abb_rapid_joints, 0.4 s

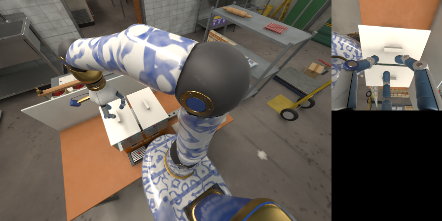R joints -41 -3 -10 110 -1 73 57, 353 172 456, 1 -1 -100, 90 -43 1, 43, tips 0 -29 147, 25 15 147, -25 14 147. Torso joints 587. Base. Camera 1 117 878, 47 -27 -84, -49 -87 0
MoveAbsJ [-41.3,-3.1,-10.1,109.8,-1.1,73.1,57.1], vmax, fine, tool0;
g_MoveTo 42.6;
Set_thumb [0.0,-29.5,146.9];
Set_index [25.4,15.0,147.2];
Set_middle [-25.3,14.0,147.1];
Set_torso [587.1];
Set_base [0.0,0.0,0.0];

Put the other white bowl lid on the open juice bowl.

MoveAbsJ [-41.1,-11.9,-9.1,112.8,-1.9,78.8,58.2], vmax, fine, tool0;
g_MoveTo 42.7;
Set_thumb [0.0,-29.5,147.0];
Set_index [25.5,14.9,147.2];
Set_middle [-25.8,14.0,147.1];
Set_base [0.1,0.2,0.0];
